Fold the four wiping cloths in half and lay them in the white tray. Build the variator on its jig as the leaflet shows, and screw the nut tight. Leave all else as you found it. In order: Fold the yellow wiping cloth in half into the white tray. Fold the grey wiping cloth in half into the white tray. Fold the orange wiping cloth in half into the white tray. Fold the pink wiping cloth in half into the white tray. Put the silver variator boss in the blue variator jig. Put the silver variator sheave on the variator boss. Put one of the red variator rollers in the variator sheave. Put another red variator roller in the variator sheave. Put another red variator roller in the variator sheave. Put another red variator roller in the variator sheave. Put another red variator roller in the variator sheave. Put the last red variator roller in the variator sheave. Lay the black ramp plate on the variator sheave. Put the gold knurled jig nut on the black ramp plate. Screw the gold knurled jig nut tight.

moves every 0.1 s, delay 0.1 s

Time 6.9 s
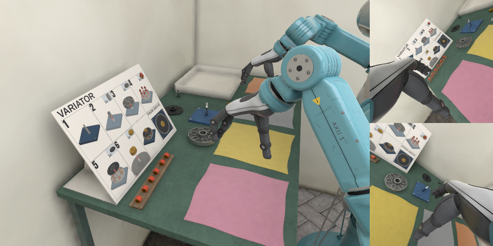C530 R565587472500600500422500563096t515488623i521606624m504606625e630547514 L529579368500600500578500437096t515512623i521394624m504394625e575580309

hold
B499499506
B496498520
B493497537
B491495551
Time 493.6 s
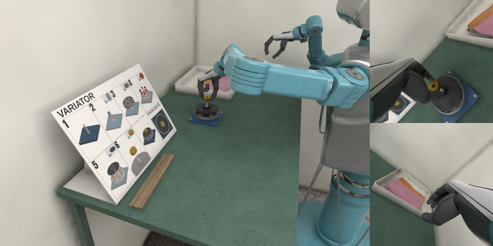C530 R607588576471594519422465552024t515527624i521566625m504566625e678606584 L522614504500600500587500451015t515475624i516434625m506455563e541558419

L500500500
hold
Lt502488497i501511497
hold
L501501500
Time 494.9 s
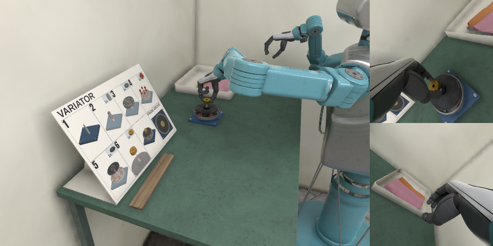C530 R607588576471594519422465552024t515527624i521566625m504566625e678606584 L522616504499600500587500451015t516474624i516434625m506455563e541560419

L500502500
L500502500
L500502500
hold
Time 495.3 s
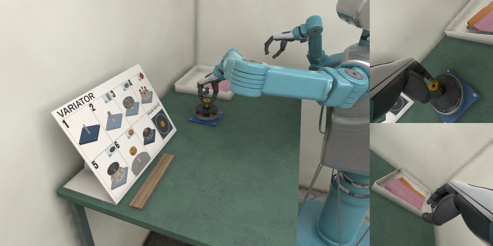C530 R607588576471594519422465552024t515527624i521566625m504566625e678606584 L522617504499600500587500451015t516474624i516434625m506455563e541560419

L500501500
L500502500
hold
L500501500
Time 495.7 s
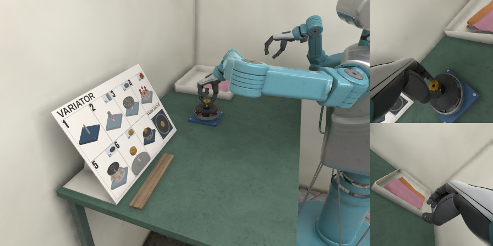C530 R607588576471594519422465552024t515527624i521566625m504566625e678606584 L522618504499600500587500451015t516474624i516434625m506455563e541560419

L500501500
hold
L500501500t500488497
L500501500
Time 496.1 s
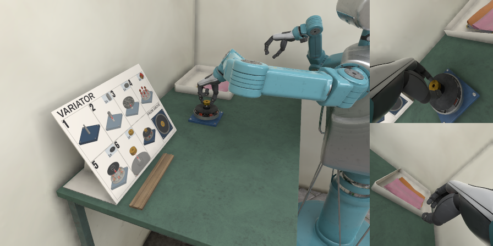C530 R607588576471594519422465552024t515527624i521566625m504566625e678606584 L522618504499600500587500451015t516475624i516434625m506455563e541560419

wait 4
L500500500
hold
L500501500
hold
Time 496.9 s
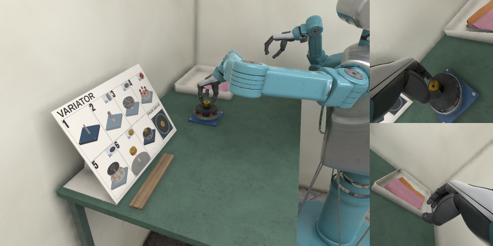C530 R607588576471594519422465552024t515527624i521566625m504566625e678606584 L522619504499600500587501451015t516474624i516434625m506455563e541561419

L499502500
hold
L500500500
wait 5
Lt501492498i501508498
Lt500500499i500500499m500500502
Lt500505500i500495500
Lm500500503
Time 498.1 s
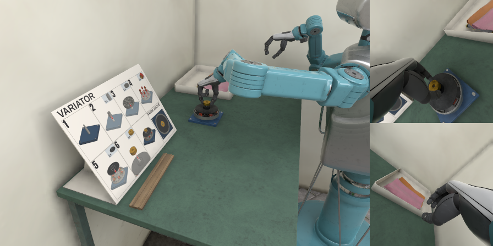C530 R607588576471594519422465552024t515527624i521566625m504566625e678606584 L522619504499600500587500451016t516476623i515433625m506455563e541561419

Lt501503500i499497500m500500503
Lt502501500
Lm500500502
Lt501498500i500502500
Lt501493500i501507500m500500501
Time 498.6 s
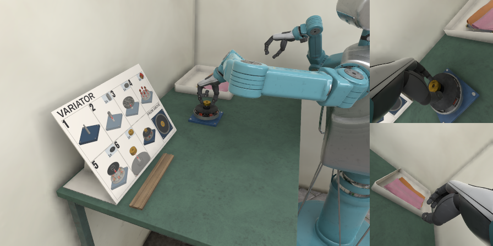C530 R607588576471594519422465552024t515527624i521566625m504566625e678606584 L522619504499600500587500451022t517479624i515429624m506456567e541561419

Lt500489499i501511499m500500501
Lt500488498i502512498
Lt497490498m500500501
Lt496490498i502510498m500500501
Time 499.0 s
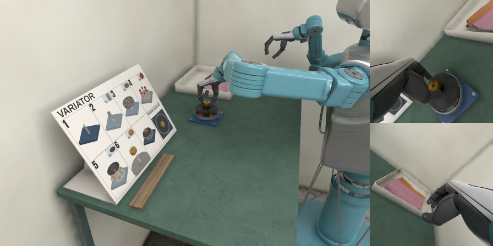C530 R607588576471594519422465552024t515527624i521566625m504566625e678606584 L522619504499600500587500451015t517475624i515433625m506456568e541561419

Lt495490498i504510497
Lt494489498i505511497m500500501
L499500499t493488498i506512497
Lt494486498i506512497
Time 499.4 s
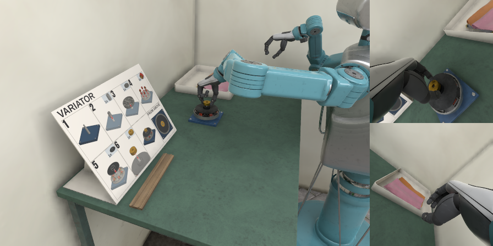C530 R607588576471594519422465552024t515527624i521566625m504566625e678606584 L522619504499600500587500451015t513475624i519434625m506456569e541561419

Lt495485498i504513497
Lt497485498i502513497
hold
Lt496497500i504501500
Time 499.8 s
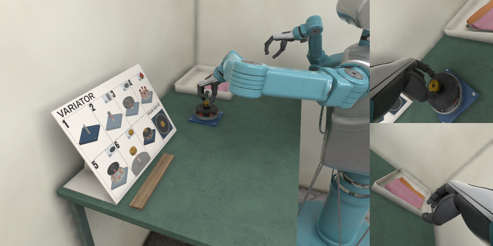C530 R607588576471594519422465552024t515527624i521566625m504566625e678606584 L522619504499600500587500451008t503471624i529439625m506456569e541561419

Lt495500500i504498500
Lt497502500i503496500
Lt504507500i496493500
Lt513509500i488491500
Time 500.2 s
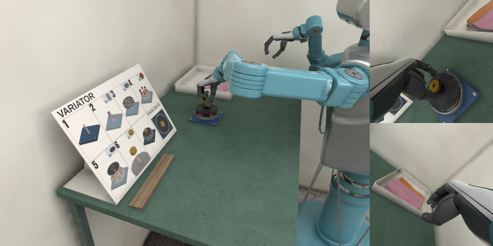C530 R607588576471594519422465552024t515527624i521566625m504566625e678606584 L522619504499600500587500451007t497470624i533438625m506456569e541561419

Lt518508500i483493500
Lt515504500i486497500
Lt509498499i493503499
Lt503491499i498509499
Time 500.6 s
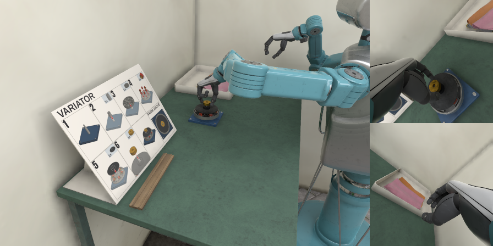C530 R607588576471594519422465552024t515527624i521566625m504566625e678606584 L522619504499600500587500451020t514478624i517430625m506456569e541561419

Lt501488498i501512498
Lt498489498i501511498
Lt497490498i502510498
Lt496490498i504510498
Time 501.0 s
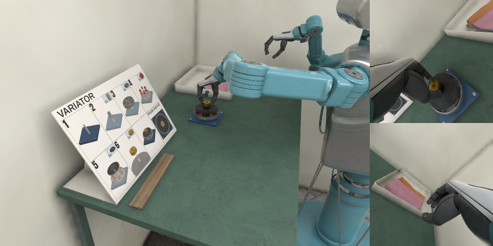C530 R607588576471594519422465552024t515527624i521566625m504566625e678606584 L522619504499600500587500451015t517475624i515434625m506456569e541561419

Lt495489498i505510498
Lt494488498i506511497
Lt494486498i505512497
Lt495485498i505513497
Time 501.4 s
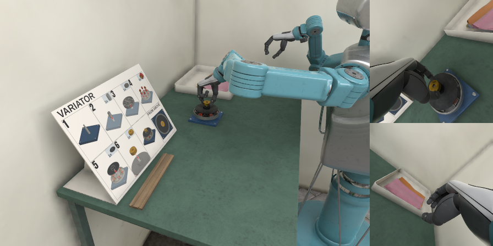C530 R607588576471594519422465552024t515527624i521566625m504566625e678606584 L522619504499600500587501451014t511475624i520434625m506456569e541561419

Lt497485498i503513497
Li501512497
Lt496497500i503502500
Lt495500500i504499500
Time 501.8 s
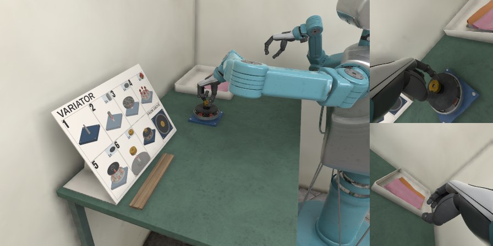C530 R607588576471594519422465552024t515527624i521566625m504566625e678606584 L522619504499600500587500451007t502470624i530440625m506456569e541561419

Lt496501500i504498500
Lt501505500i499495500
Lt509508500i491492500
Lt517509500i484491500
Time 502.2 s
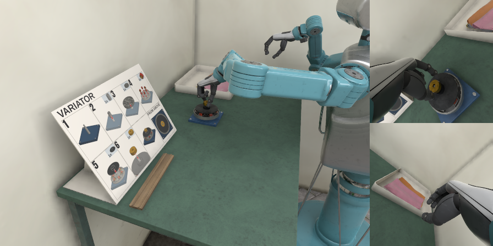C530 R607588576471594519422465552024t515527624i521566625m504566625e678606584 L522619504499600500587500451009t497471624i533438625m506456569e541561419

Lt518506500i484494500
Lt512500500i490500500
Lt505493499i496507499
Lt501488498i500512498
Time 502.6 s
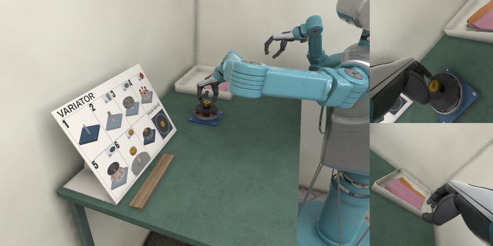C530 R607588576471594519422465552024t515527624i521566625m504566625e678606584 L522619504499600500587500451021t516478624i516429625m506456569e541561419

Lt498489498i501512498
hold
Lt496490498i503510498
Lt495489498i505510498
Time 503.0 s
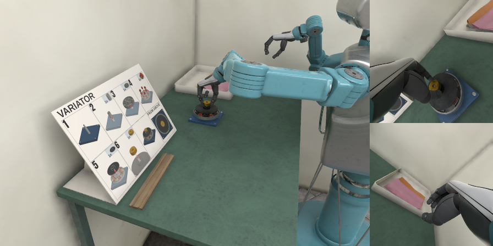C530 R607588576471594519422465552024t515527624i521566625m504566625e678606584 L522619504499600500587500451016t516475624i515433625m506456569e541561419

Lt494488498i506511497
Lt494487498i506512497
Lt495486498i505513497
Lt496485498i504513497
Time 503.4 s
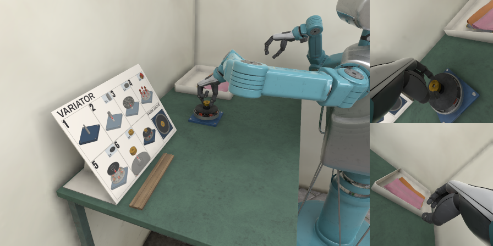C530 R607588576471594519422465552024t515527624i521566625m504566625e678606584 L522619504499600500587501451014t509474624i522435625m506456569e541561419

Lt498485498i502513497
Lt496495500i504504500
Lt496499500i504500500
Lt495501500i503498500
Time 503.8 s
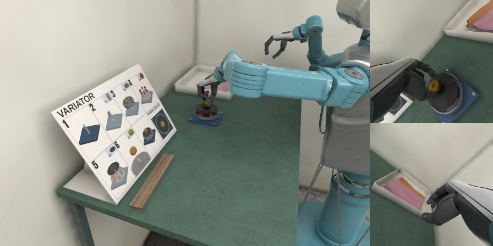C530 R607588576471594519422465552024t515527624i521566625m504566625e678606584 L522619504499600500587500451006t501469624i531440625m506456569e541561419

Lt499503500i501496500
Lt506507500i494493500
Lt514509500i486491500
Lt518508500i483493500
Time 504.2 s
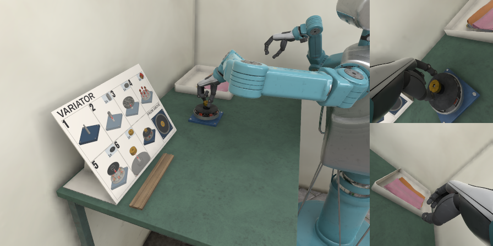C530 R607588576471594519422465552024t515527624i521566625m504566625e678606584 L522619504499600500587500451011t499472624i532436625m506456569e541561419

Lt514503499i487498499
Lt508496499i494505499
Lt503490498i500510498
Lt501488498i502512498
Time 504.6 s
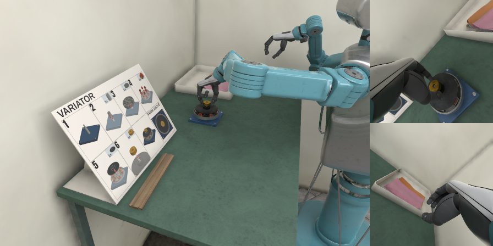C530 R607588576471594519422465552024t515527624i521566625m504566625e678606584 L522619504499600500587500451019t517478624i515431625m506456569e541561419

Lt498489498
Lt497490498i502510498
Lt495489498i503510498
Lt495488498i505511497
Lt494487498i506512497
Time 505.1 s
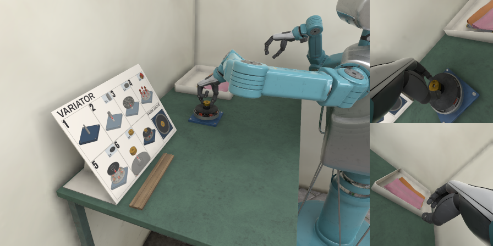C530 R607588576471594519422465552024t515527624i521566625m504566625e678606584 L522619504499600500587500451016t515475624i517433625m506456569e541561419

L500501500t494486498i506513497
Lt495485498i504513497
Lt498485499i502513498
Lt500486499
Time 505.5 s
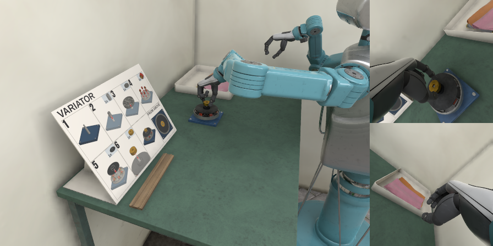C530 R607588576471594519422465552024t515527624i521566625m504566625e678606584 L522619504499600500587501451010t504472624i526437625m506456569e541561419

Lt497497500i504502500
Lt495501500i504498500
Lt497502500
Lt503506500i498494500
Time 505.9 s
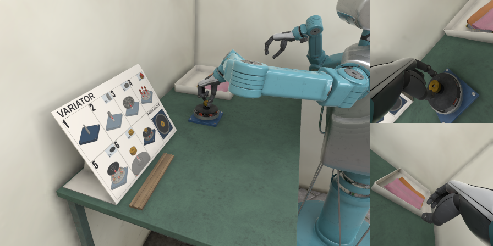C530 R607588576471594519422465552024t515527624i521566625m504566625e678606584 L522619504499600500587500451006t498469624i532440625m506456569e541561419

Lt512508500i490492500
Lt517508500i483492500
Lt516505499i485496499
Lt510499499i491502499
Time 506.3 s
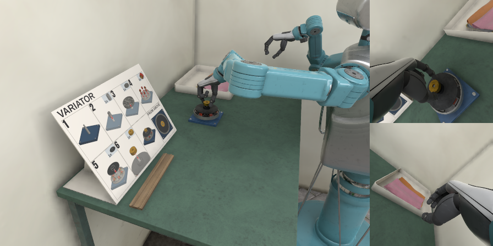C530 R607588576471594519422465552024t515527624i521566625m504566625e678606584 L522619504499600500587500451018t507476624i524431625m506456569e541561419

Lt505493499i498508499
Lt501488498i501512498
Lt498489498
Li502510498
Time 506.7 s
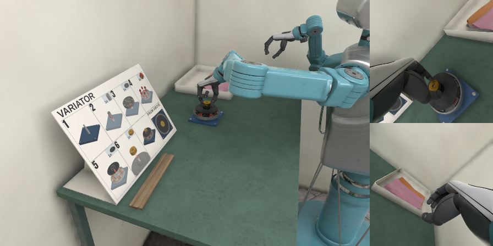C530 R607588576471594519422465552024t515527624i521566625m504566625e678606584 L522619504499600500587500451016t516475624i515433625m506456569e541561419

Lt497490498i503510497
Lt496489498i505511497
Lt494488498i506511497
Lt494486498i506512497
Lt495485498i505513497
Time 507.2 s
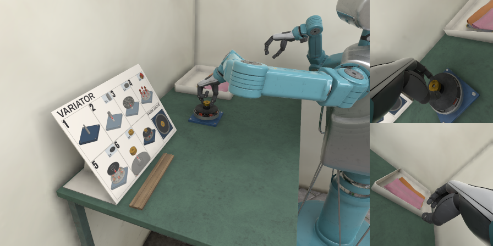C530 R607588576471594519422465552024t515527624i521566625m504566625e678606584 L522619504499600500587500451015t512475624i520434625m506456569e541561419

Lt496485498i503513497
Lt499485499i501513498
Lt496496500i503503500
Lt496499500i504500500
